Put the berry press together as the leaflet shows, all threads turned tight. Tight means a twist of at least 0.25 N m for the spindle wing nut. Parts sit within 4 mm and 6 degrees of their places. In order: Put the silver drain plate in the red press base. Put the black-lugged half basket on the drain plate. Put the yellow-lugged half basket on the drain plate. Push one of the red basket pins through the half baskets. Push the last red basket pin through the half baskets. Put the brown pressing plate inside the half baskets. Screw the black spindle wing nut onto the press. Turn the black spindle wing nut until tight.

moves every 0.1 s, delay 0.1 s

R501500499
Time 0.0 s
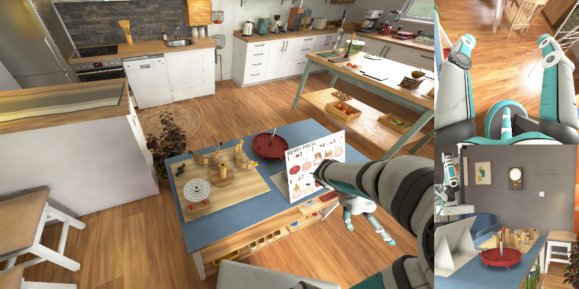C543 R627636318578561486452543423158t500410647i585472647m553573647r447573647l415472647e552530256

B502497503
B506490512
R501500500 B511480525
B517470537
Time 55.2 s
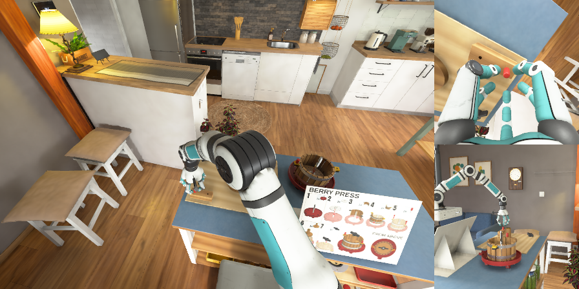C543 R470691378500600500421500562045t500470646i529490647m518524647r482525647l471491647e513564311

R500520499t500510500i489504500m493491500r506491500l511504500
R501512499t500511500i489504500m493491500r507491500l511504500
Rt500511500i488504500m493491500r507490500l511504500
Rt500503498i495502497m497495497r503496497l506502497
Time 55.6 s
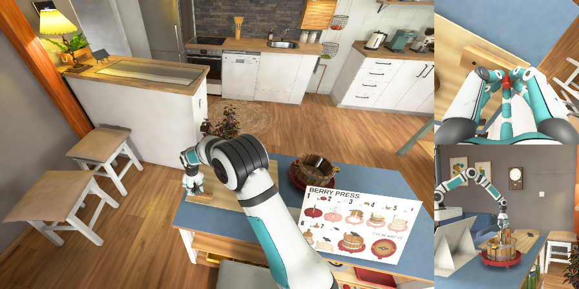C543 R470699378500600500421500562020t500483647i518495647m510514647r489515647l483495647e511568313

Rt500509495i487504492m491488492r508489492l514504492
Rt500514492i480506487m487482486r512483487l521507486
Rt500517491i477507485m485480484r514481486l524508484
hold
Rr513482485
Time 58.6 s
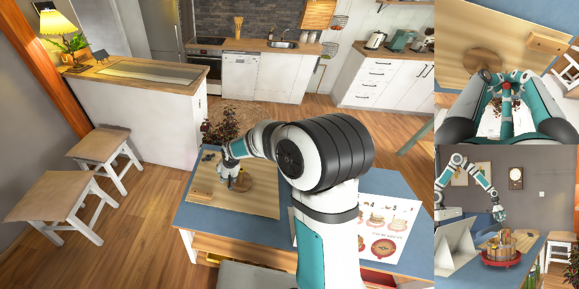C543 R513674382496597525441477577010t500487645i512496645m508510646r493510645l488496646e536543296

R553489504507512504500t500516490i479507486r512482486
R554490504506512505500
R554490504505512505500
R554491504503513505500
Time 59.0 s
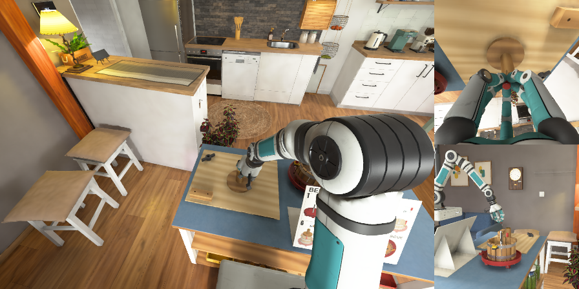C543 R536670384494593536458465584010t500487645i512496645m508510646r493510645l488496646e546539291

R554491504501513505500
R554491504500513505500
R554491505499513504500
R554492504497513504500
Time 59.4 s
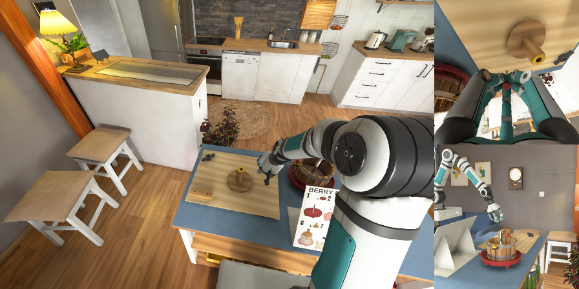C543 R559666387494592538477461589010t500487645i512496645m508510646r493510645l488496646e554538289

R554492505495513504500
R554492505494513503500
R554493505493513503500
R554493505492512502500
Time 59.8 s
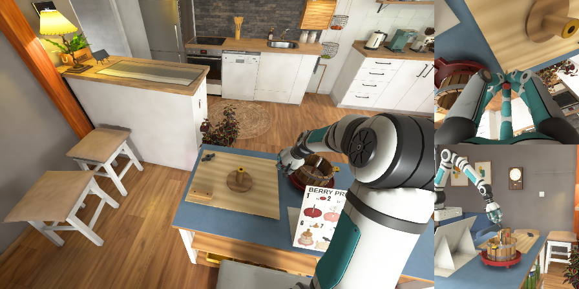C543 R582663389495595532497468595010t500487645i512496645m508510646r493510645l488496646e561540292

R554493506492512501500
R554494506491512501500
R554495506490511500500
R554496506490510500500
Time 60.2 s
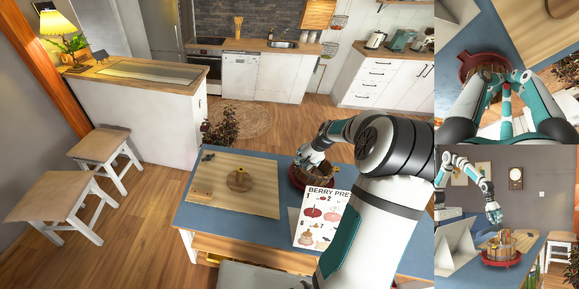C543 R606661392497598520515481597010t500487645i512496645m508510646r493510645l488496646e570546298

R553496506490510499500
R553497507491509499500
R553499507492508498500
R553501507493506498500
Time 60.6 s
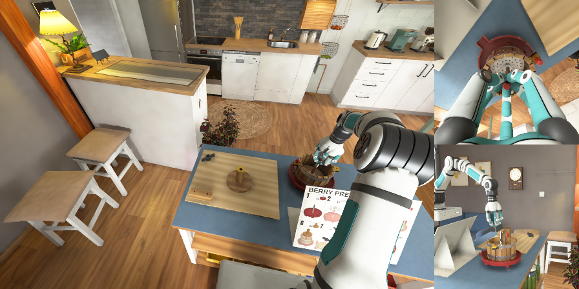C543 R629659395499600506529495596010t500487645i512496645m508510646r493510645l488496646e581557307

R552503508494505499500
R550506508497503499500
R544509508
R533510507
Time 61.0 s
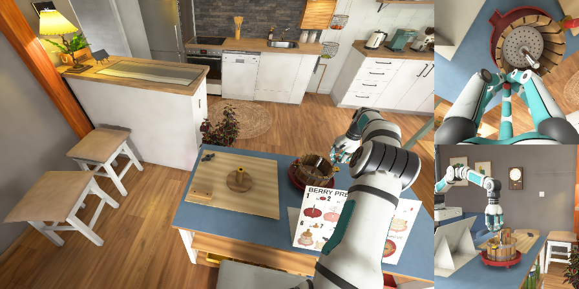C543 R651662398500600498535502594010t500487645i512496645m508510646r493510645l488496646e593575316

R523511506
R514509504
R507506502
hold
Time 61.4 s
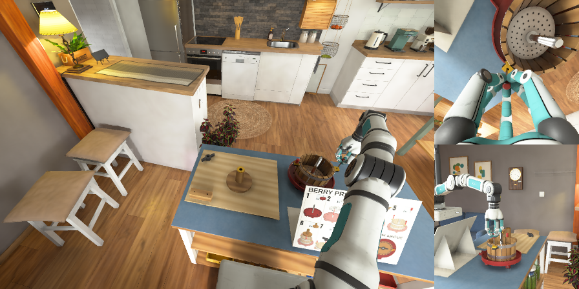C543 R660666400501600498534501594010t500487645i512496645m508510646r493510645l488496646e599591319

hold
hold
hold
R499499500
R498499500
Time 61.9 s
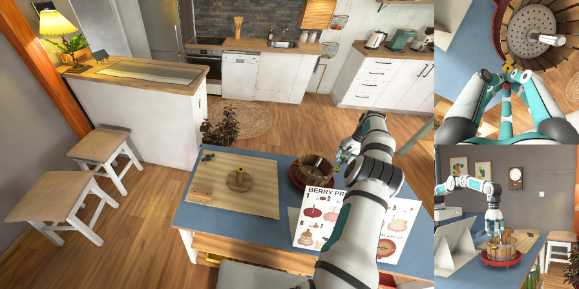C543 R661667401501600499534501594010t500487645i512496645m508510646r493510645l488496646e600592320

hold
hold
hold
R499502499
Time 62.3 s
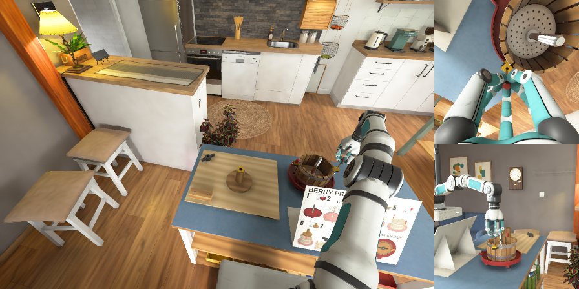C543 R660667401501600499534501594010t500487645i512496645m508510646r493510645l488496646e600592320

R498506499
R498508499
R499508499
R499509499
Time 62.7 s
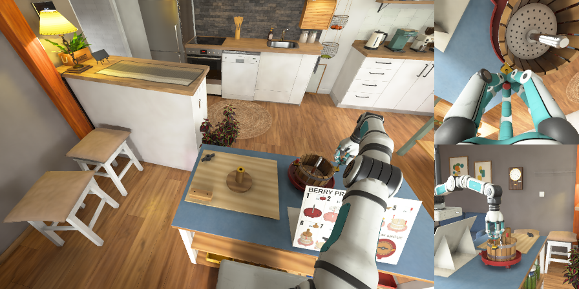C543 R660670401501600499534501594010t500487645i512496645m508510646r493510645l488496646e600593320

R499509499t500517489i479506486m485481483
R499510498
R499512498
R499511499
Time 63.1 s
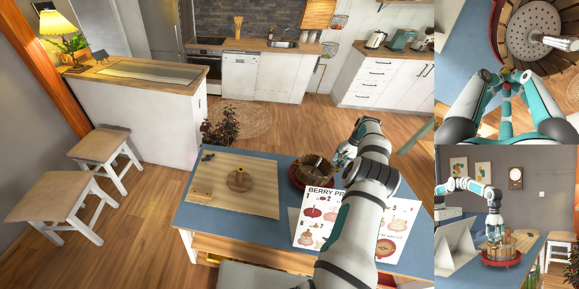C543 R660675401501600499534501594010t500487645i512496645m508510646r493510645l488496646e600594320

R500509499
R500504499
hold
hold
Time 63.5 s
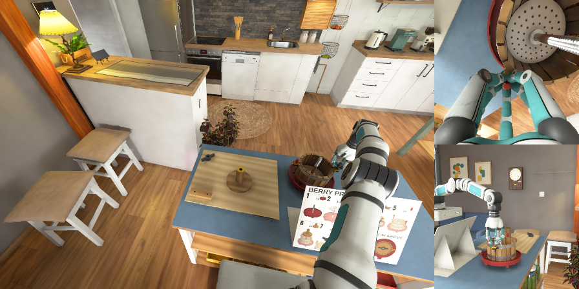C543 R660678401501600499534501594010t500487645i512496645m508510646r493510645l488496646e600596321

R499498499t500509495i489503494m492490493r506491494l513504493
Rt500499500i499500500m500499500r500499500l501500500
R499498499i501500500m500501500r500501500l499500500
Rm500500499
Rt500500499i500500499m500500499r500500499l500500499
Rt500499499i501500499m500500499r499500499l500500499
